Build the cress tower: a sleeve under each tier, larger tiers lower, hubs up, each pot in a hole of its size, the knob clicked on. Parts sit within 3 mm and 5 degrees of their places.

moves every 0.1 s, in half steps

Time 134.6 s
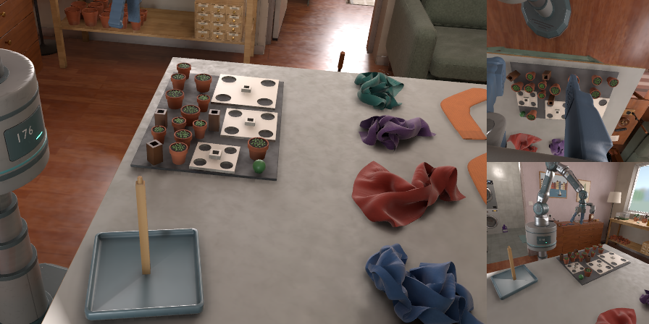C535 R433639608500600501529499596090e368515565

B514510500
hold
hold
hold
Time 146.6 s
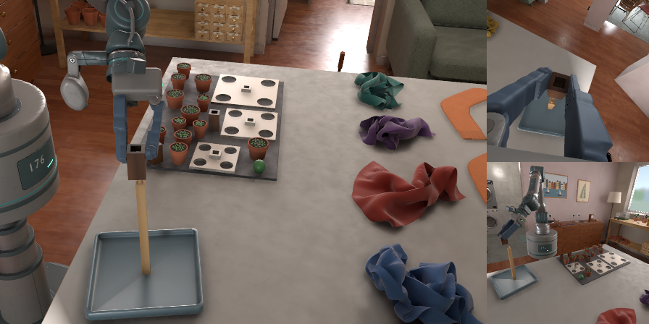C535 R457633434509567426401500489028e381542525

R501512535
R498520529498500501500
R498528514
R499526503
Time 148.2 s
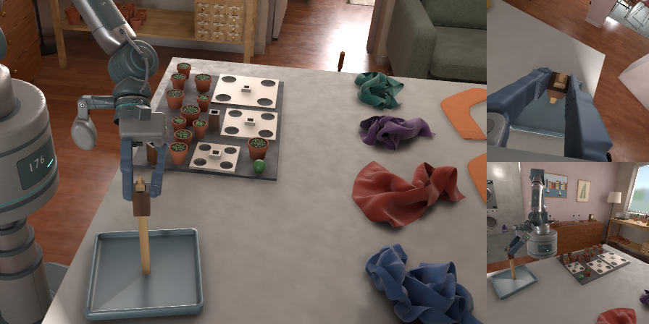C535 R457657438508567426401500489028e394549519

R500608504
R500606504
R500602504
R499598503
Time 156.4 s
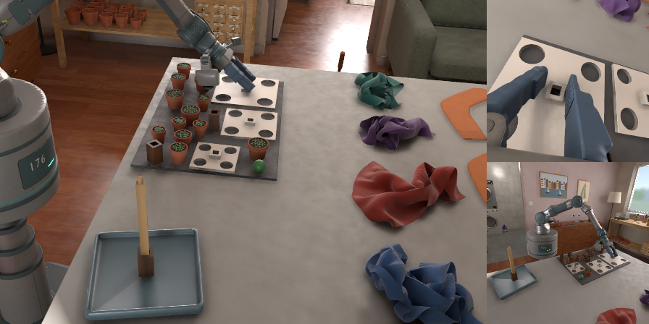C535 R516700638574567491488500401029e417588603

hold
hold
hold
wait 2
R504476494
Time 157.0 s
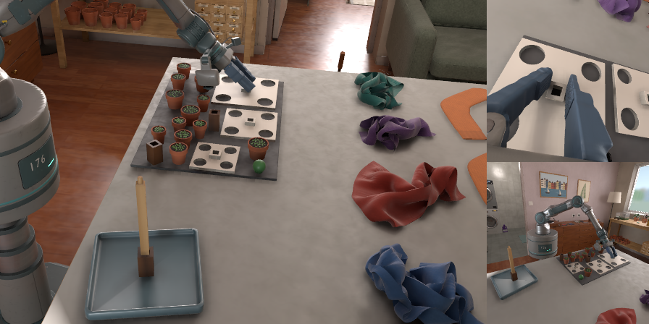C535 R516700638574567491488500401028e417588603

R511452486500504500500
R519426460500510500500
R519422436500514500500
R512434437500512500500
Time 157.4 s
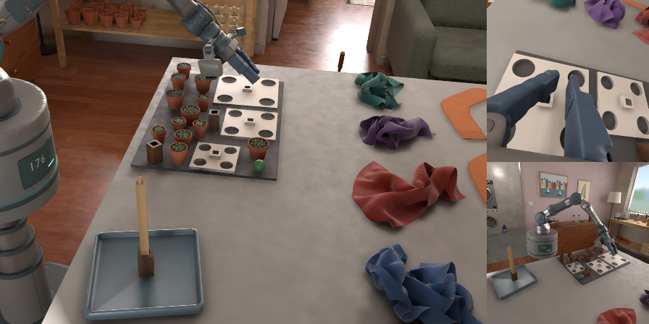C535 R520689631573567487482500402016e415581598

R503466463
hold
hold
hold
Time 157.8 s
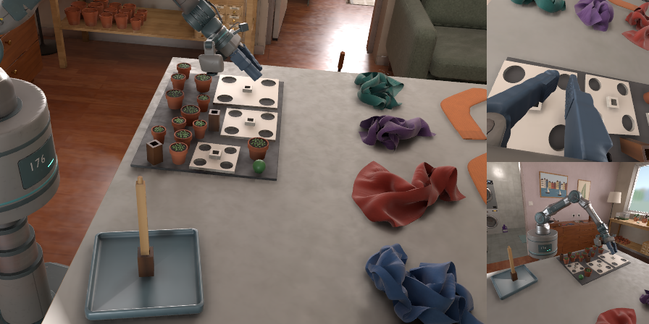C535 R521685627573567485480500402016e415578596

hold
R495484504500496500526
R492476517500492500500
R487496535500488500500
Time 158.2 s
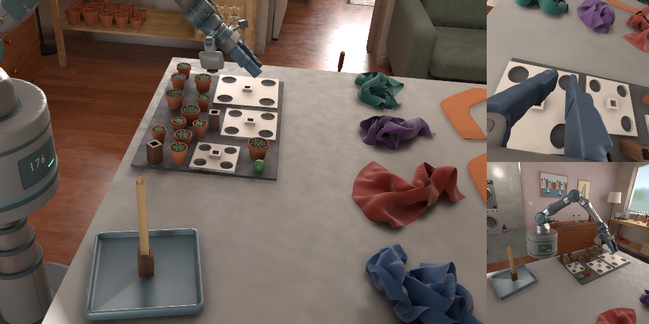C535 R520683629573567488483500401026e414577596

R484526547500486500500
R485542544499486498500
R489534529499490498500
R493518512500494500500
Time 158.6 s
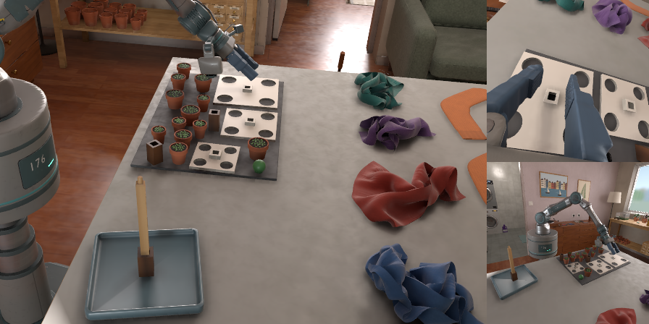C535 R518690637574567493491500400042e414581599

R495504504
hold
hold
R497498499
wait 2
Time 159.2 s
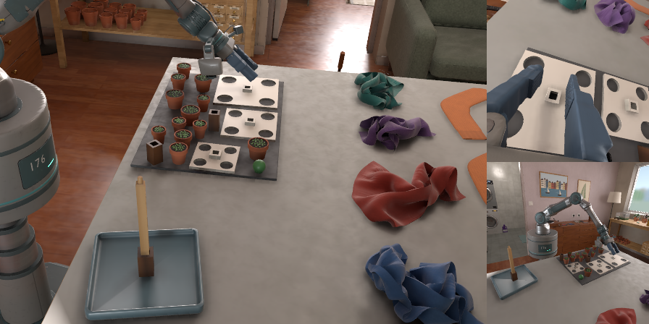C535 R518691637574567494492500400042e415582600

hold
R496512500
R496530502
R496542502
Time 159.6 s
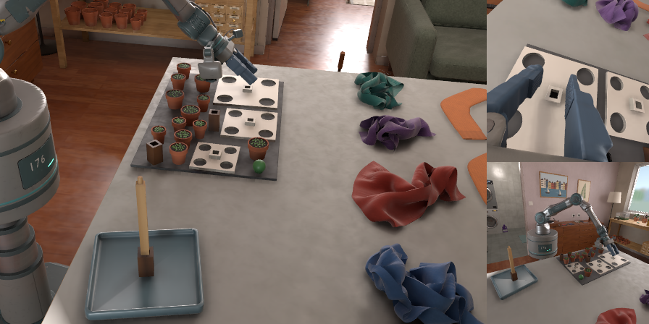C535 R518695638574567494492500400042e415584601

R496538502
R496528500
R497518499
R497508499
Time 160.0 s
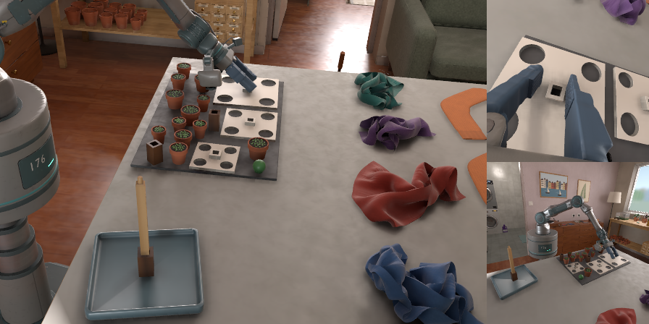C535 R518701638574567494492500400042e417588602

R498500501
hold
hold
hold
R497498499502500499474
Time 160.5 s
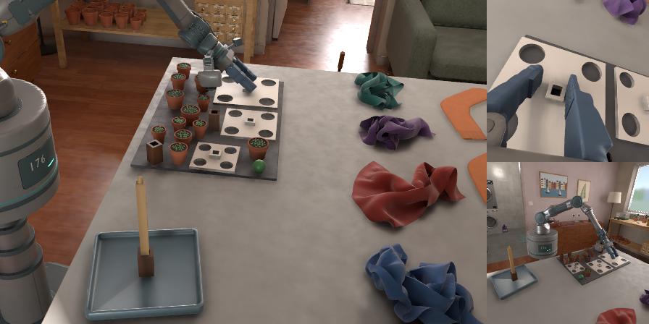C535 R518701638574567494492500400042e417589602

hold
hold
hold
hold
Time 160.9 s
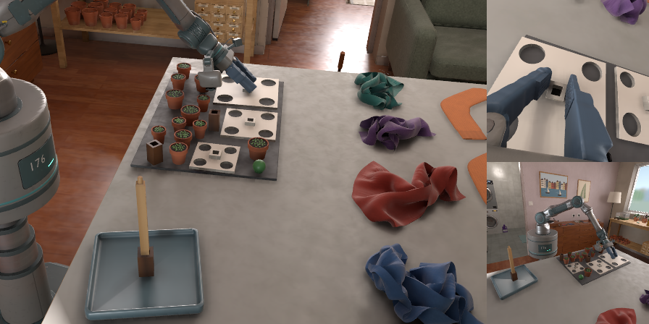C535 R518701638574567494491500400029e417589602

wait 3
R497492499
R497488499
R497480499
R497474499
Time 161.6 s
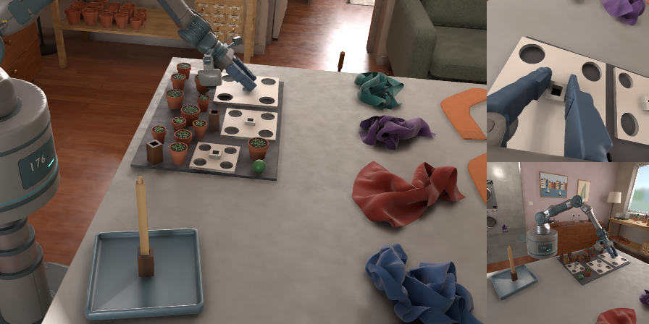C535 R518700638574567494492500400029e417588602

R497470499
R497472499
R497478499
R497484499
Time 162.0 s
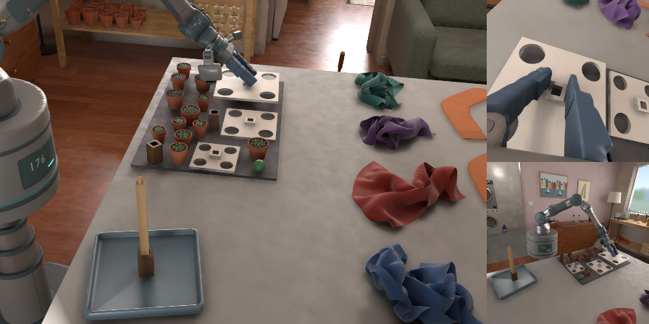C535 R517695638574567494492500400029e416585601

hold
hold
hold
R497474493500502500500
R492452482500504500500
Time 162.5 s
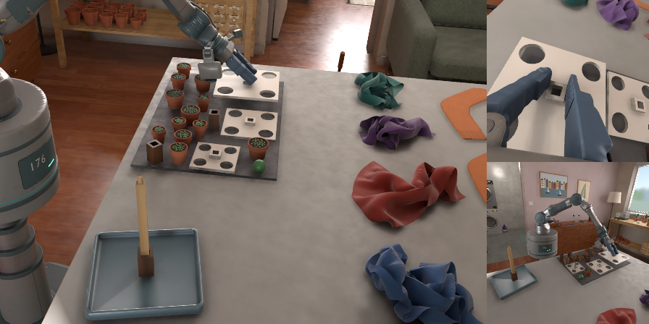C535 R518692638574567494491500400029e415584601

R485432454500508500500
R476434425500514500500
R471438405500518500500
R468444398500520500500
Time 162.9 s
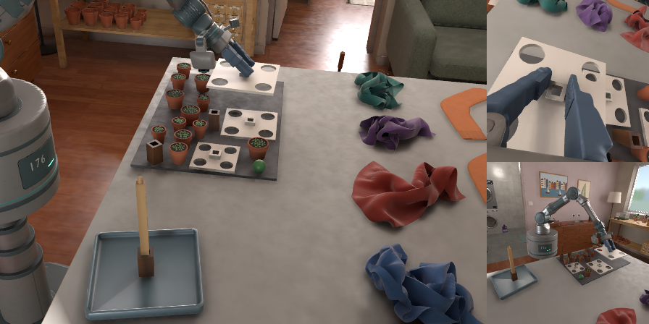C535 R514682626573567488484500401029e411572594

R468450394500520500500
R466454390500520500500
R465458388500522500500
R465458388498522501500
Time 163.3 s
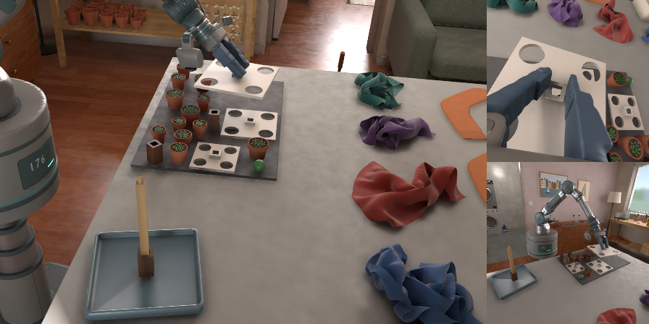C535 R508673605571567479471501404029e405561584

R465460388498522501500
R467460387498524501500
R465462388500524500500
R465462388499524498500
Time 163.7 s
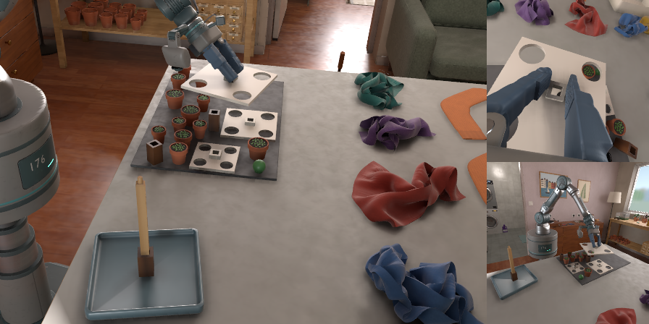C535 R501665580566567467455500411029e400553575

R464464386499524498500
R464464386500524500500
R464466386500524500500
R463466387500526500500
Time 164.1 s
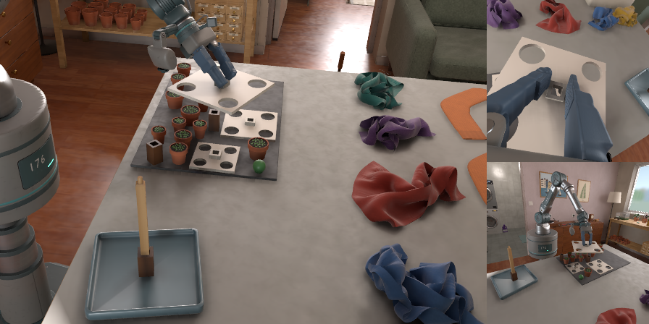C535 R495659560561567458443501418029e394547565

R463468387498526501500
R463466387498526501500
R464468386500524500500
R464466386500524500500
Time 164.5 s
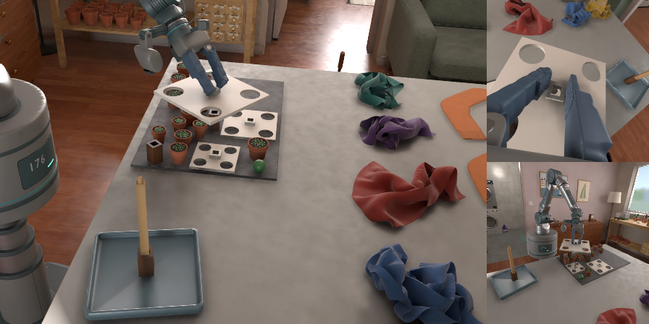C535 R488653535552567448429500430029e389543557

R463468387500524500500
R464468389499526498500
R464468389499526498500
R464466389498524501500
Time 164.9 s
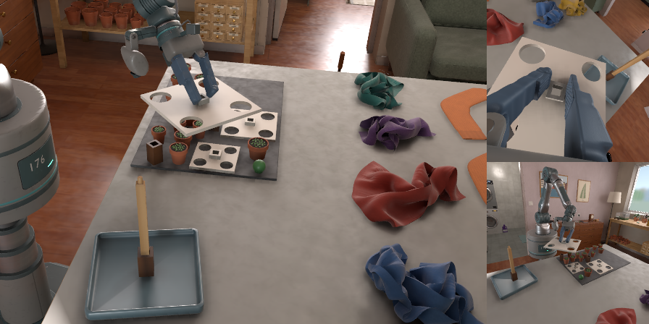C535 R481647513543567440418501443029e384540550

R464468389498524501500
R464470389500524500500
R464470389499524498500
R464470389499522498500
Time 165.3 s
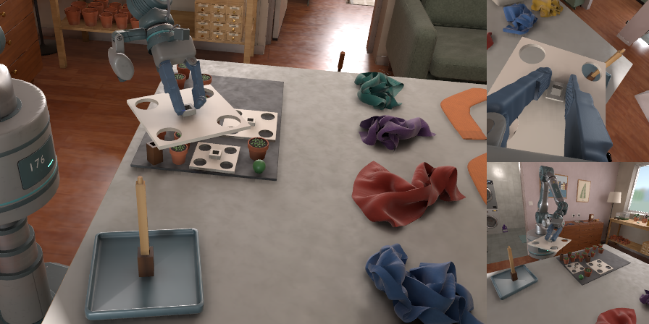C535 R474642491533567434410500456029e380539544

R462472390500522500500
R464472389500522500500
R464474391498522501500
R464476391497520499500
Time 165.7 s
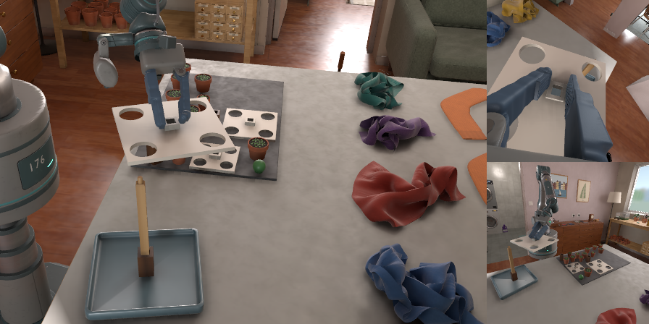C535 R468638471524568430405500468029e379539537

R463478392497520499500
R462480390499520498500
R464488391500518500500
R467496396500516500500
